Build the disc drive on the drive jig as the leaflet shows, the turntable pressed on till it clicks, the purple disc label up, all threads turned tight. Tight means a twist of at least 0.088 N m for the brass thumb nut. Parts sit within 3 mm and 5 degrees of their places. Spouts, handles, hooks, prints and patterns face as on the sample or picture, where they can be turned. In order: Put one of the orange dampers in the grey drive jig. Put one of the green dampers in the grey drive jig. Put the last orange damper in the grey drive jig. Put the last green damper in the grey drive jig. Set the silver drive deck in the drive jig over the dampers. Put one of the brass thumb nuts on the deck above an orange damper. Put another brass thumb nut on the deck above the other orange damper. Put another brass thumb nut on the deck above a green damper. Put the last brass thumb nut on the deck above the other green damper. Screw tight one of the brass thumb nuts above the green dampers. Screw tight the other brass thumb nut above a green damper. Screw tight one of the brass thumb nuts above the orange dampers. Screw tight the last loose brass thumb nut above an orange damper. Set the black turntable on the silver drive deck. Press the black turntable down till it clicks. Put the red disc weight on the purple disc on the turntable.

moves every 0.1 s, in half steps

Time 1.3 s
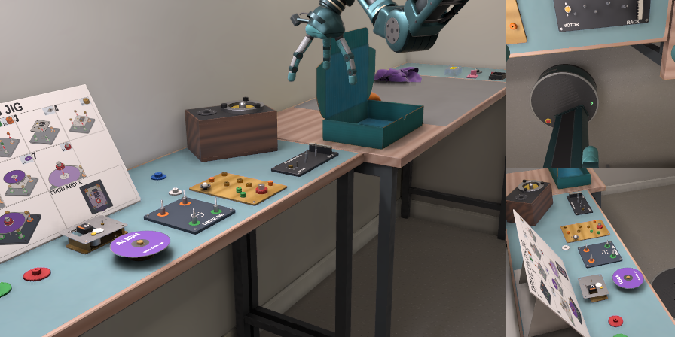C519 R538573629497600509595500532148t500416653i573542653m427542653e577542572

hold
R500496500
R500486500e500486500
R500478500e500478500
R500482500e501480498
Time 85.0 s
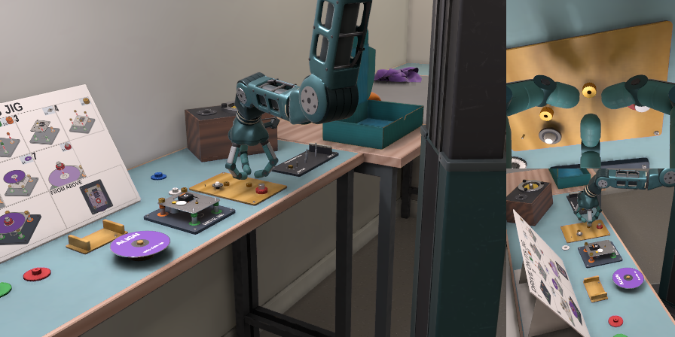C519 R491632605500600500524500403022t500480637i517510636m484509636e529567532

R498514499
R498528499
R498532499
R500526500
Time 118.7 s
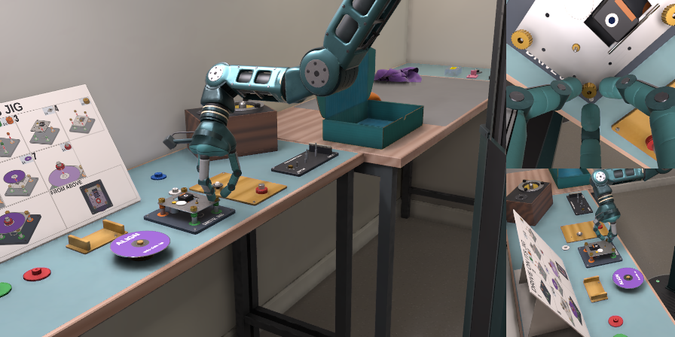C519 R472625566500600501530499595020t500482653i516509652m484509652e529555544

R498498499498384499500
R498498499500384500500
R500500500500386500500
R500500500500386500500
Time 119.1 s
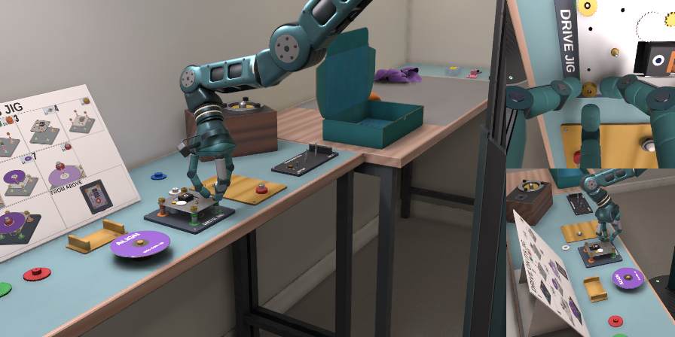C519 R472625566500600500452500588020t500482653i516509652m484509652e515543548

R499498497500384500500
R499498497500384500500
R501500498501384498500
R501500498501386498500
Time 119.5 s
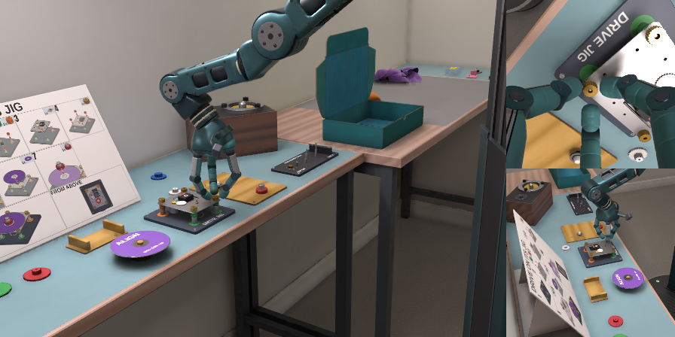C519 R472625566500600500403500525020t500482653i516509652m484509652e508539544

R501500498500386500500
R501500498500386500500
R503500499502386501500
R500500500502384501500
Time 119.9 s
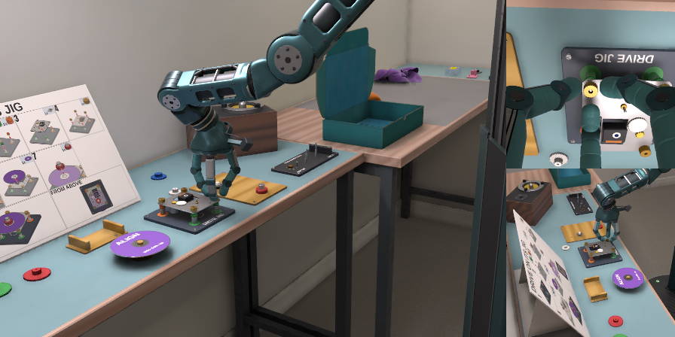C519 R471625566500600499414499448020t500482653i516509652m484509652e516550535

R503502499502384501500
R501500498501386498500
R503502499501386498500
R500500500500386500500
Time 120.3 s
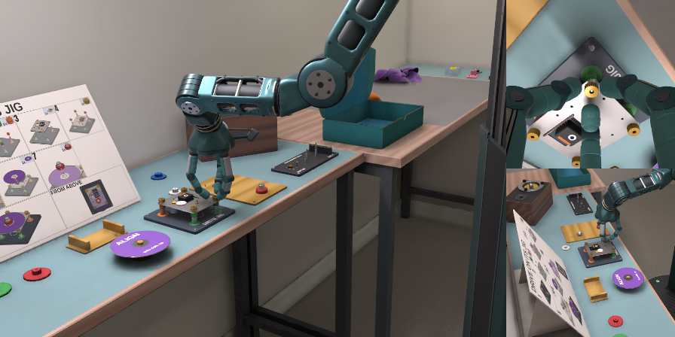C519 R471625566501600500478500402020t500482653i516509652m484509652e529559528

R503502499499384502500
R502500501501386503500
R502500501502390501500
R499500502502406501500
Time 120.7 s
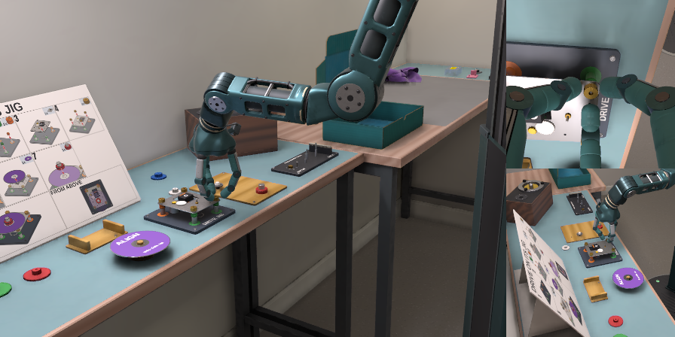C519 R472625566500600500547500412020t500482653i516509652m484509652e542564526

R499504502500430500500
R501506503499460502500
R502504501500482500500
hold
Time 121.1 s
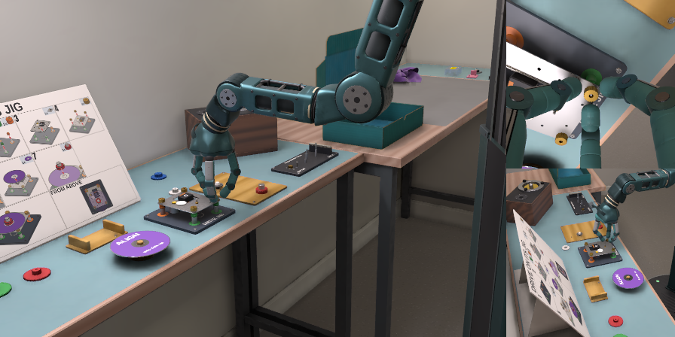C519 R472626566500600500579500439020t500482653i516509652m484509652e545565526

R500498500500500500500
hold
R500500500500502500500t500506500i496497500m504498500
R500504500500504500500
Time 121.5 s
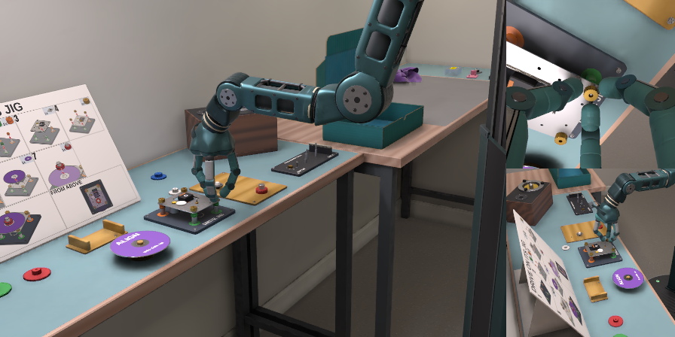C519 R472626566500600500580500440019t500483653i516509653m484509652e545565526

R500504500500512500500t500506500i496497500m504497500
R500502500500522500500t500506500i495497500m505497500
R501500498500546500500t500501500i495497500m500500499
R501502498500576500500t500503498i497498498m503498498
